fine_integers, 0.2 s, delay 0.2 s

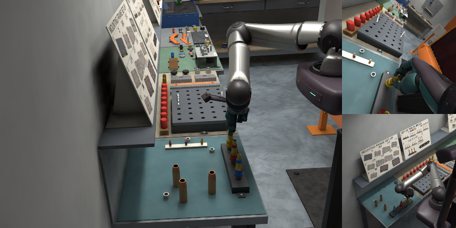R 380 -47 108, 4 -6 -100, -28 -96 5, 8, tips 15 34 124, 25 59 126, 6 55 124, -10 43 56, -22 42 51. Base. Camera 650 1075 753, -4 -89 -45, -100 8 -6
37982,-4721,10807,30564,-4404,717,777,1492,3415,12373,2515,5856,12601,596,5528,12429,-1044,4333,5569,-2199,4167,5077,0,0,0

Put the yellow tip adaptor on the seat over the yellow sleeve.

38047,-4539,10749,26270,-15987,179,0,1845,4976,11888,2119,4312,12012,582,5160,12265,-1019,4282,5579,-2157,4163,5077,-4,-7,3
